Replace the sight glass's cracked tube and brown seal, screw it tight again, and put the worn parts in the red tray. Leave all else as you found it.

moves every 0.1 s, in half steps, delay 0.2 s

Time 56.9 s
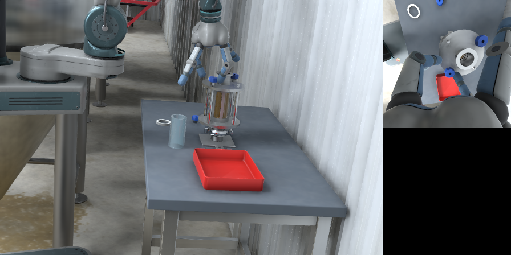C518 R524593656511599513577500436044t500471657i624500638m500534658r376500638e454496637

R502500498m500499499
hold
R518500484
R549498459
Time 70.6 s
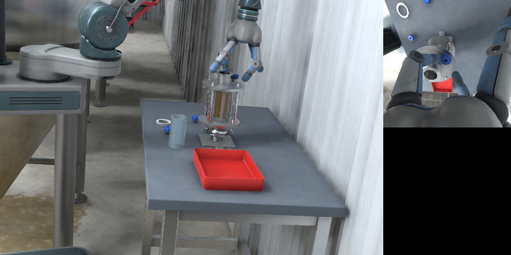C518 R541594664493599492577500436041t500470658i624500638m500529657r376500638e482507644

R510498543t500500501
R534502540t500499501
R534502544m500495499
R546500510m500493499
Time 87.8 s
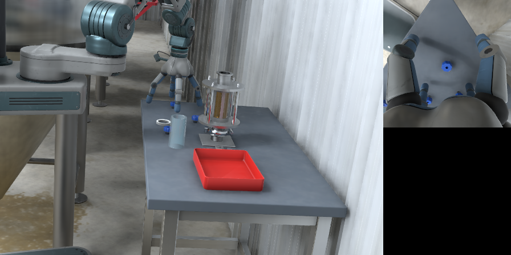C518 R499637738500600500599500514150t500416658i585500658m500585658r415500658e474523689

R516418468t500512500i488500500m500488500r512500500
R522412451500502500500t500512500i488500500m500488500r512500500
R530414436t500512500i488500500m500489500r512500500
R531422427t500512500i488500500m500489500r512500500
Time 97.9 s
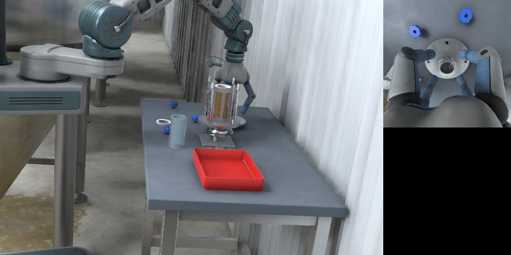C518 R544629704500600500600500510078t500452658i549500657m500549657r452500658e494525667

R498396486
R497392476
R491394465
R487402447
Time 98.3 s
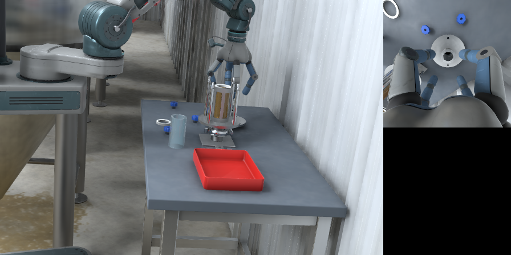C518 R544609702500600500600500510078t500452658i549500657m500549657r452500658e488516662

R485414431
R481436416
R477456404
R476480396
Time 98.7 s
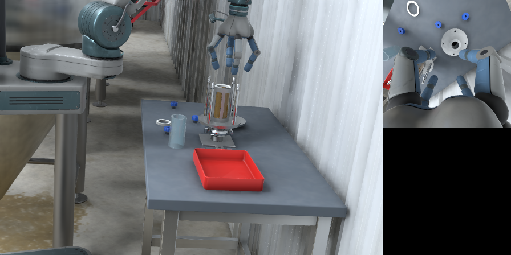C518 R541590690501600501600499510078t500452658i549500657m500549657r452500658e480507650

R476498396e467484430
R480514410
R482522426
R490528451
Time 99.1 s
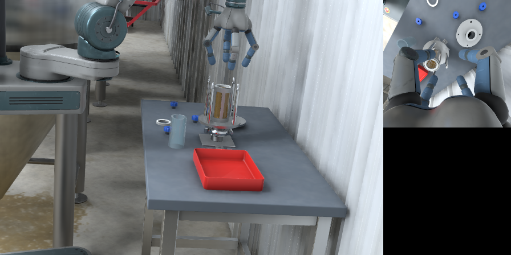C518 R536586669500600500600500510078t500452658i549500657m500549657r452500658e473503636

R494530471
R496540486
R498550498
R500548502
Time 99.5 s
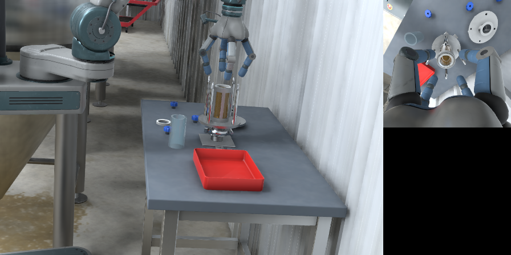C518 R534592660500600500600500510078t500452658i549500657m500549657r452500658e472503633

R500538500
R500520500
R500508500
hold
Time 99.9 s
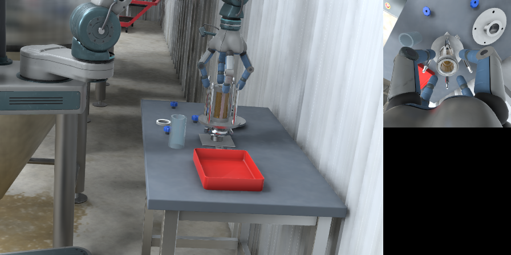C518 R534601660500600500600500510078t500452658i549500657m500549657r452500658e475504634

hold
hold
Rt500505500i496500501m500496501r505500500
hold
Rt500506500i495500500m500495500r506500500
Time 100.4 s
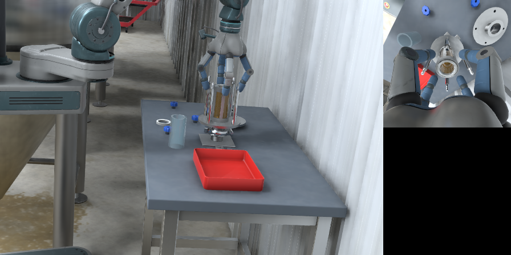C518 R534602660500600500600500510076t500453658i548500657m500548657r453500658e475504634

Rt500506500i494500500m500495500r506500500
Rt500506500i494500500m500494500r506500500
Rt500506500i495500500m500495500r506500500
Rt500506500i494500500m500495500r506500500
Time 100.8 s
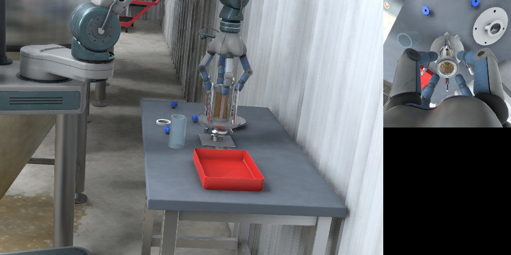C518 R534602660500600500600500510062t500461658i541500658m500542658r460500658e475504634

Rt500506500i494500500m500495500r506500500
Rt500500499i494500500m500495500r506500500
Rt500504498i495500498m500495498r505500498
Rt500509497i488500496m500488496r512500495
Rt500514496i482500493m500482494r519500493
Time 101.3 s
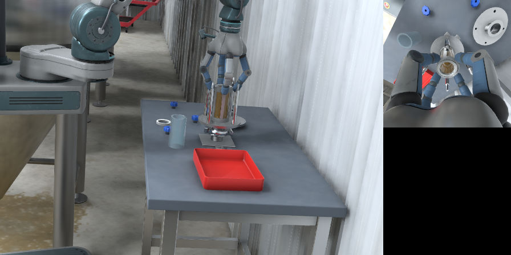C518 R534602660500600500600500510053t500465657i537500658m500537658r465500658e475504634

R500492500i481500492m500481493r519500492
R500480500t500512496i481500493
R500462500
R500446500
R500428500
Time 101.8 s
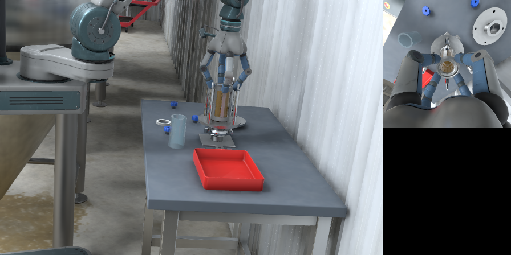C518 R534599660500600500600500510051t500467657i536500657m500537657r466500657e473504633

R500412500
R500402500
R500402500
R499414504
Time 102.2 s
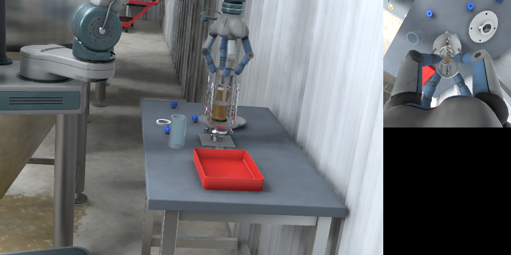C518 R534584660500600500600500510051t500467657i536500657m500537657r466500657e469501632

R497428508
R491446525
R482462547
R473482570
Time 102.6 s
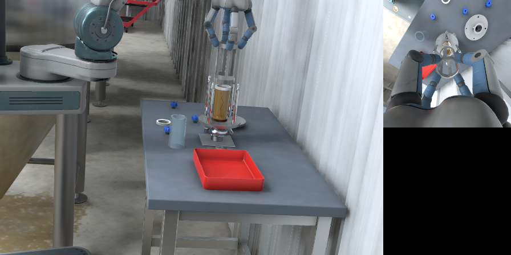C518 R533567661500600500600500510051t500467657i536500657m500537657r466500657e467499633

R467500587e498502529
R464518595
R464530595
R464540595
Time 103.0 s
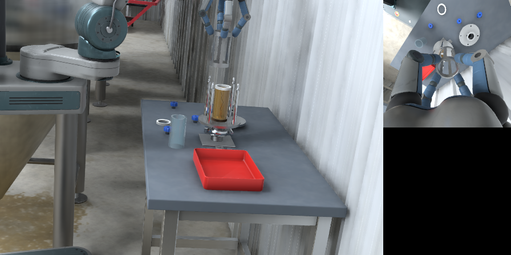C518 R528564676500600500600500510051t500467657i536500657m500537657r466500657e466499640

R466546591
R467554585
R468562581
R472570576
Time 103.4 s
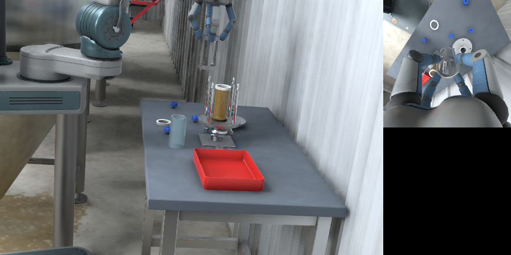C518 R520573695500600500600500510051t500467657i536500657m500537657r466500657e467500649

R475578568
R477584557
R480590549
R485594538
